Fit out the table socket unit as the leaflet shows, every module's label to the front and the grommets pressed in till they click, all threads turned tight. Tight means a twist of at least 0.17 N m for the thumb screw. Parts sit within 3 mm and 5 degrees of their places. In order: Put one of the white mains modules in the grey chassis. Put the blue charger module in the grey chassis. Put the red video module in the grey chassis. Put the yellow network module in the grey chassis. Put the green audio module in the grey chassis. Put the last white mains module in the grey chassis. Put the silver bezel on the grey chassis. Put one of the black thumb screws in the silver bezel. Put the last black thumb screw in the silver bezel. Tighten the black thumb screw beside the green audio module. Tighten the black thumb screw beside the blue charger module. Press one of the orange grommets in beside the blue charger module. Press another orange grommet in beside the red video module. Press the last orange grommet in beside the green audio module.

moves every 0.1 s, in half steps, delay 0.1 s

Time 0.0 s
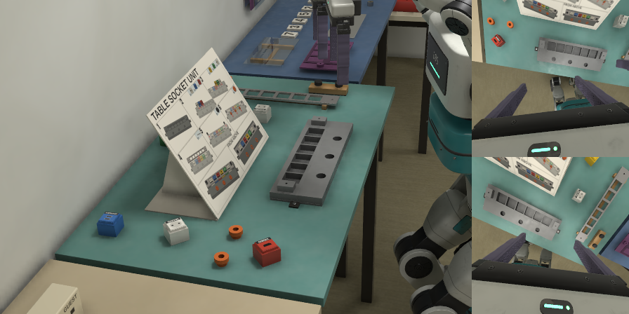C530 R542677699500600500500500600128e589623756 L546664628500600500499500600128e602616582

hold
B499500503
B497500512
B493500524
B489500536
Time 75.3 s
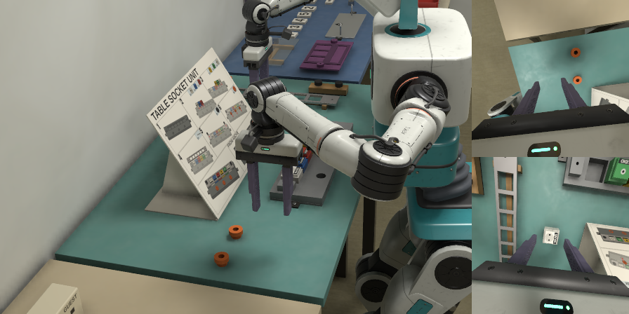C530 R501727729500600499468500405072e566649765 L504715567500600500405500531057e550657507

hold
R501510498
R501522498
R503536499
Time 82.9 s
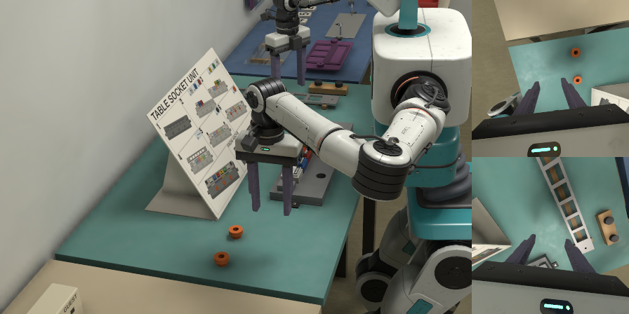C530 R521721738500600498577501564078e587657773 L504715567500600500405500531057e550657507

R460512605504430501500
R467520588504442501500e492500499
R475530559504460501500e490500498
R486536531504478501500e492504499
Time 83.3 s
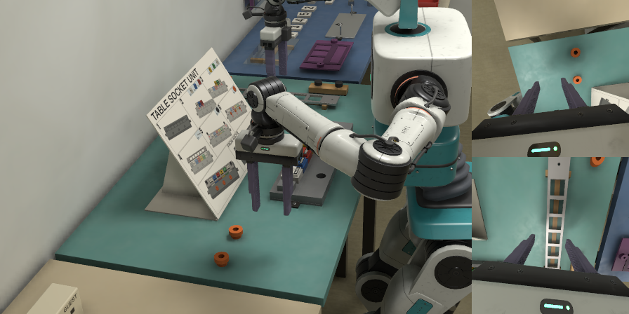C530 R514724758500600499538501592081e588658773 L504714567500600500405500531057e550657507

R493528512e500504500
R499516504
R500506500500500500500
R500504500
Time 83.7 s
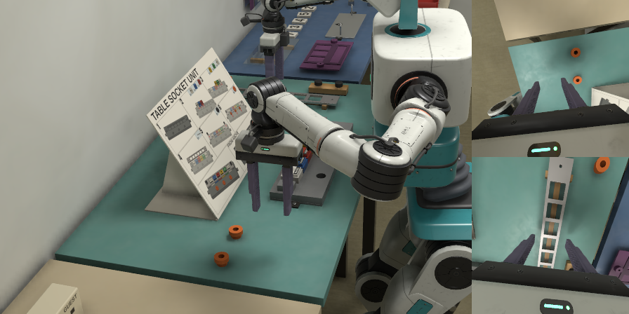C530 R513729761500600500532500595081e587659773 L504715567500600500405500531057e550657507

hold
hold
hold
R498512499
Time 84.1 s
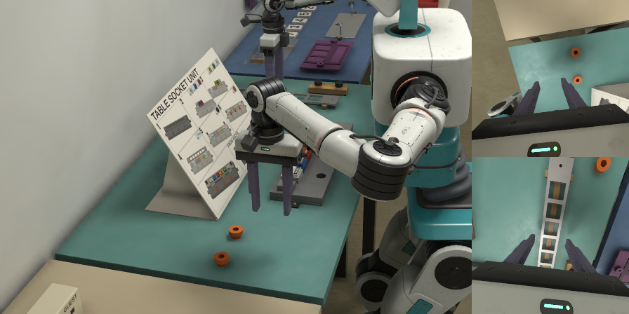C530 R513729761500600500532500595081e587659773 L504715567500600500405500531057e549657507

R498524499
R500538500
R501546498
R501540498
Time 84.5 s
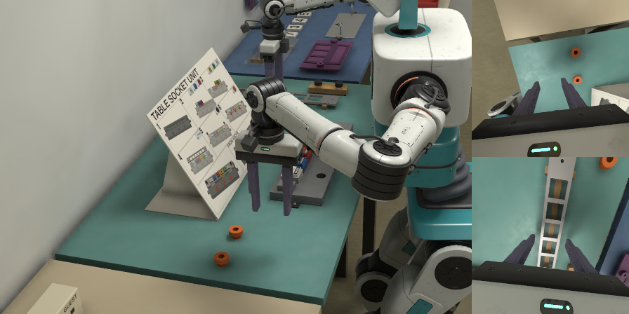C530 R512737761500600500532500595081e586661773 L504715567500600500405500531057e549657507

R500526500500500500460
R500510500499500502460
R500502500499500502460
R500500500
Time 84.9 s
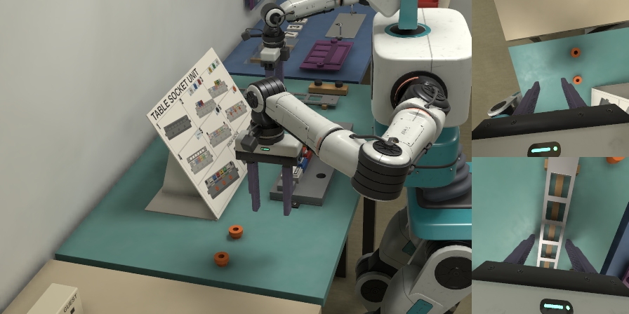C530 R513740761500600500532501595066e586661773 L504715567500600500405500531057e549657507

R500500500500500500460
R500500500500500500490
R500500500500500500490
R500500500500500500490
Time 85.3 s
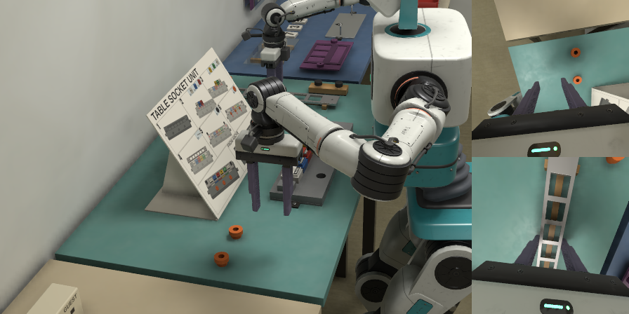C530 R513740761499600500532501595056e586661773 L504715567500600500405500531057e549657507

hold
hold
hold
hold
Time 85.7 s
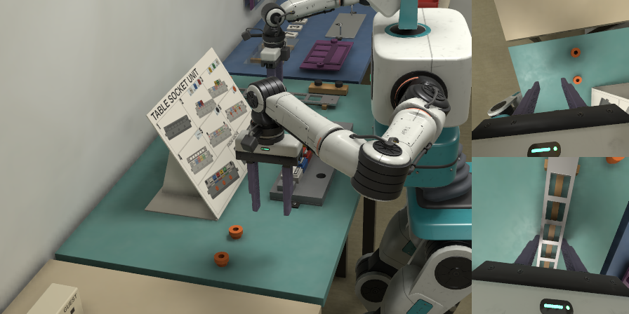C530 R513740761499600500532501595056e586661773 L504715567500600500405500531057e549657507

R500486500
R499468497
R501442485500506500500
R505426465500516500500
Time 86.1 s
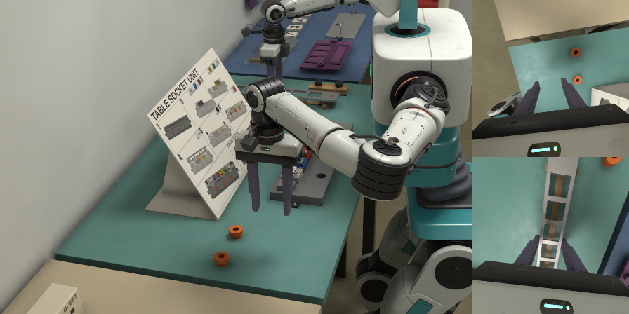C530 R513734760500600499534501594056e587660773 L504715567500600500405500531057e549657507

R511434431502532501500
R516454401501544498500e485474494
R518476385499552497500
R520490379498554499500
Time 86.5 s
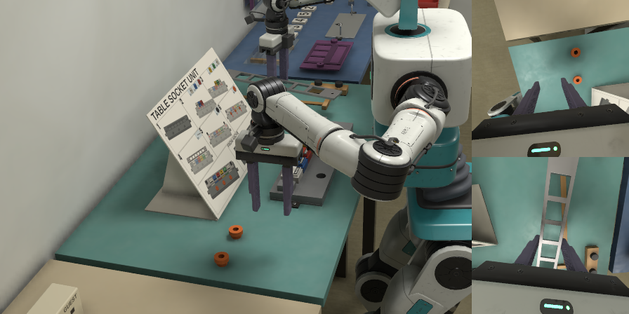C530 R515723740500600501562500579056e584656772 L504715566500600500405500531057e549657507

R521498377498554499500
R521500377498556499500
R519500377498556499500
R519500377497554501500e430466465
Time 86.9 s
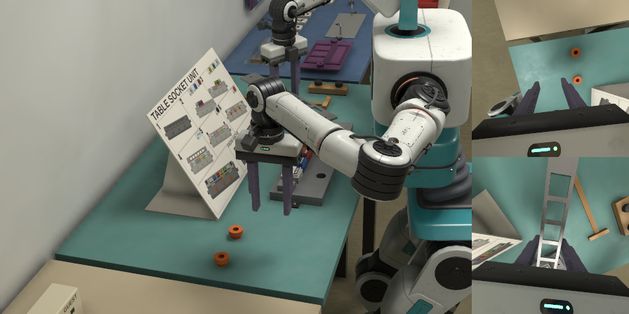C530 R519723717500600501586499551056e575653769 L504714567500600500405500531057e549657507

R519500377497554501500e423462454
R521500377498556499500e416464440
R519500377496556499500e416464428
R518500379496554500500
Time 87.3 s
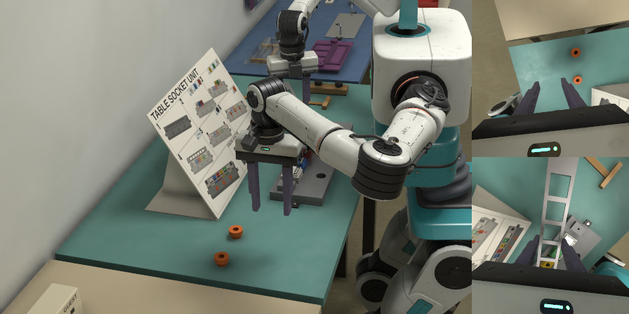C530 R523723691500600502599500510056e558645759 L504715567500600500405500531057e549657507

R517502389497548501500
R516508401498542499500
R511514427498532499500
R508518452498520499500
